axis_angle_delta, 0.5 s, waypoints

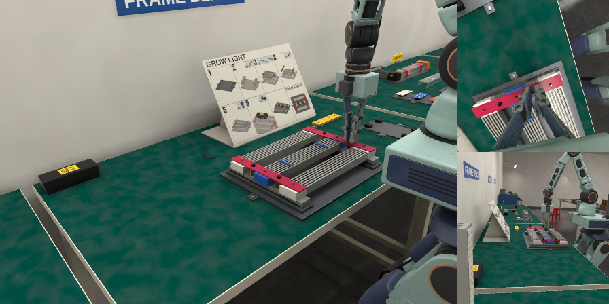R 328 -92 879, -1 1 -100, -99 13 2, 8. Base. Camera -203 784 1302, 71 -56 -43, -64 -77 -5

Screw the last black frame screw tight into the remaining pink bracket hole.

position: 0.3 0.1 -0.1; rotation: -0.01 0.01 -1.00 68.6; gripper: 0.0
base: 0.0 0.0 0.0
